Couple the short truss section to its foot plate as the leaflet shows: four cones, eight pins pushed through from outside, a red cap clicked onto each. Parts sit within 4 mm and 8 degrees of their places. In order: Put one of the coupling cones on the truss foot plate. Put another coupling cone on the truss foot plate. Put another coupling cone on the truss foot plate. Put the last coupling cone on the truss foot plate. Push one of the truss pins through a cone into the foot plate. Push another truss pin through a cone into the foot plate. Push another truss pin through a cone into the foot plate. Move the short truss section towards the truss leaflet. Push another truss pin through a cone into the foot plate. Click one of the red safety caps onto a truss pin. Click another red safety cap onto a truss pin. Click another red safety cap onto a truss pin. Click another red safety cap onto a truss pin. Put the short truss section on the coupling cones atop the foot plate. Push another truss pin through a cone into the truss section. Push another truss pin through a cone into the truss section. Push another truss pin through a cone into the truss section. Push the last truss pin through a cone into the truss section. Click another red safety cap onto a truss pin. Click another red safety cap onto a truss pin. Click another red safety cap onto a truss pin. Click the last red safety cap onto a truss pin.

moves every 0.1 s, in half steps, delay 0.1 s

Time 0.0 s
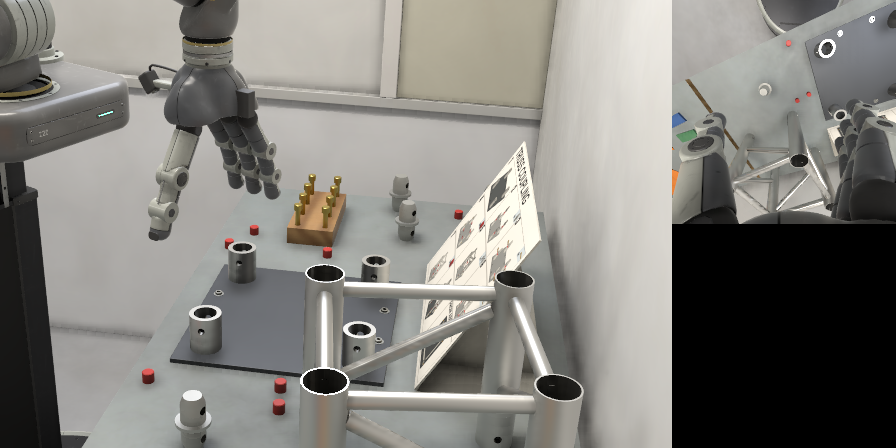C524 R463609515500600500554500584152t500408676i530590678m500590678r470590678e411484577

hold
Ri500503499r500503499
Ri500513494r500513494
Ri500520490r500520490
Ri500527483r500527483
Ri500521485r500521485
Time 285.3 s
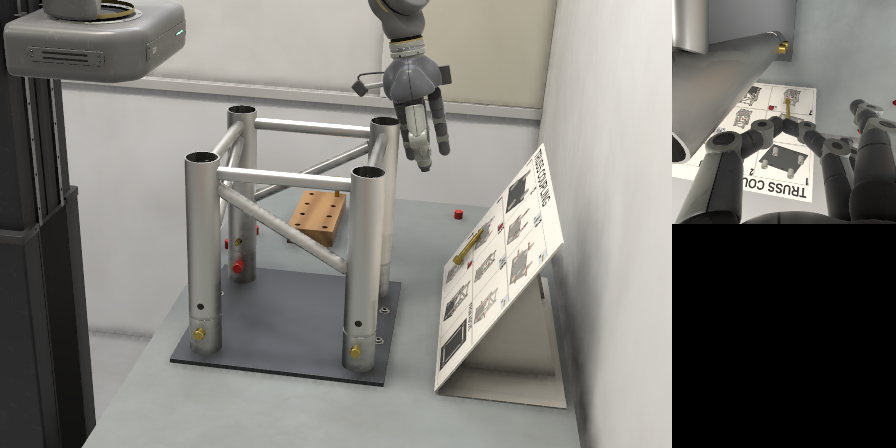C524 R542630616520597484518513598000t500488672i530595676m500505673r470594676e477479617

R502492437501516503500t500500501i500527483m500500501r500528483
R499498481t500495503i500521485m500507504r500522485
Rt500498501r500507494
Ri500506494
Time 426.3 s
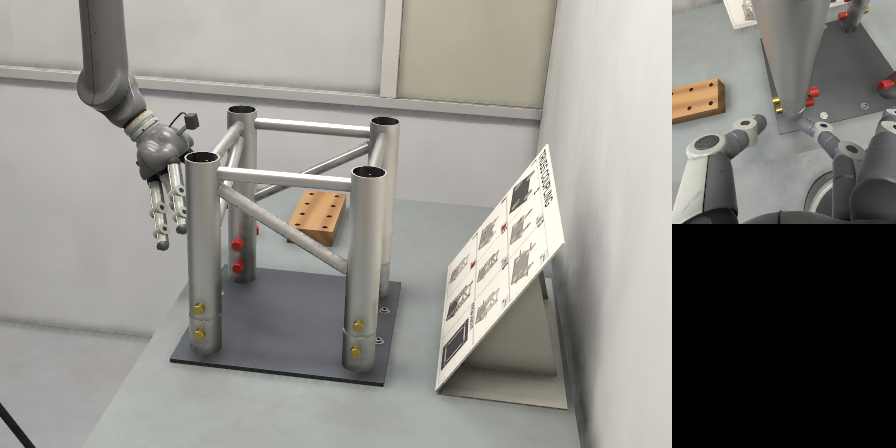C524 R450659625566572481459514410040t500466676i530625657m500529678r470624657e392511640

R505498532522526514500t500503499m500495499
R503500531522524514500t500509497i500497503m500487496r500497502
R501500530524524515500t500502499i500499500m500497499r500500499
R502500529524526515500t500506499i500498502m500493498r500498501
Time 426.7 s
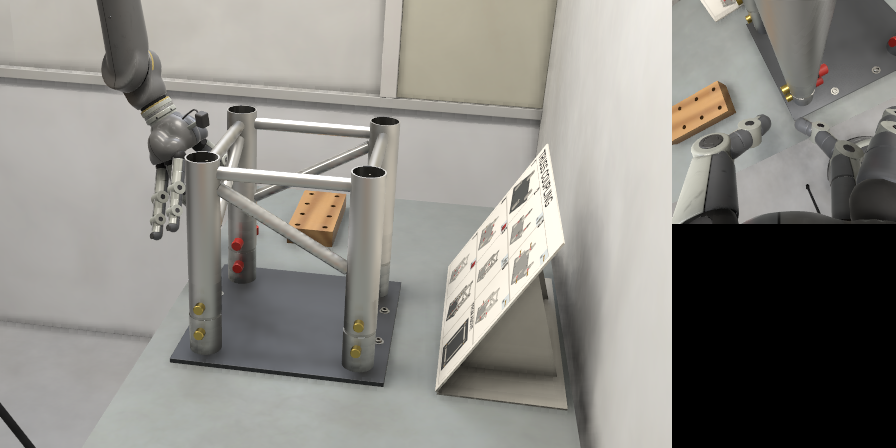C524 R450659633554582481440522423028t500471675i530624657m500523677r470623658e392506636

R503500527525524513500t500498501i500502498m500507502r500503498
R505500528525524513500
R503502527525524513500
R502504526525524513500i500503497
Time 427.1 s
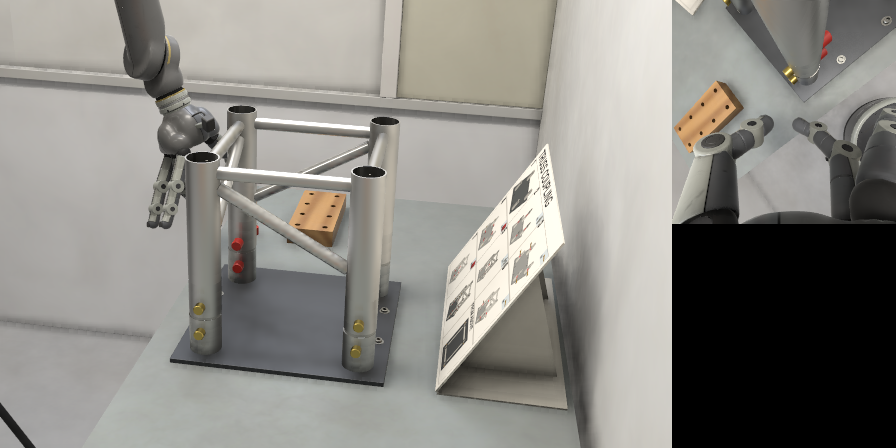C524 R450660639541590488424527441027t500473675i530623659m500523677r470625657e394504632

R502504526525524512500t500499501
R504504525525522512500
R504506523525522512500
R505508523528522511500
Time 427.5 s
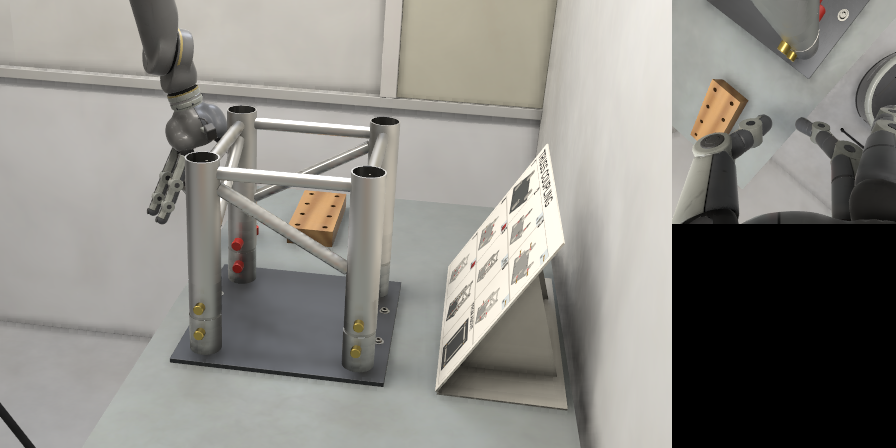C524 R451661646532595499412529462031t500471676i530622659m500526678r470625657e399503625

R506508522528522511500
R509508521528522511500
R512508516527522508500
R512510516527522508500
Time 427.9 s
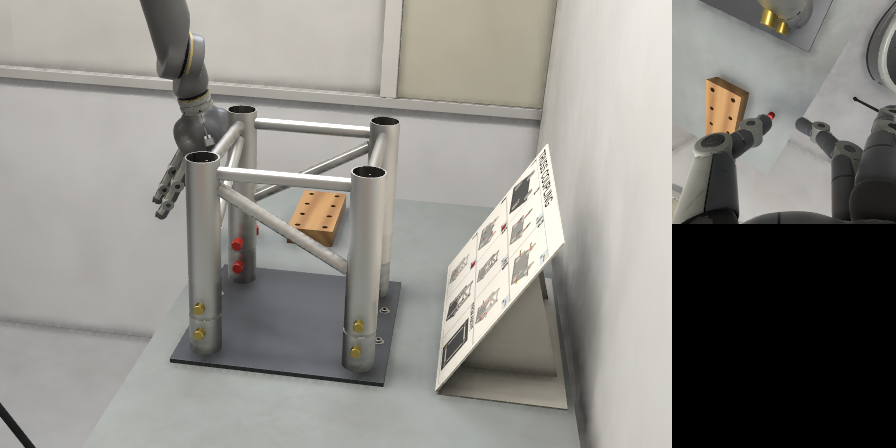C524 R452662651526596512406527482031t500471676i530622659m500526678r470625657e404505618

R512512520530522507500
R517512514530522507500
R518512512529522505500
R517514511528524504500
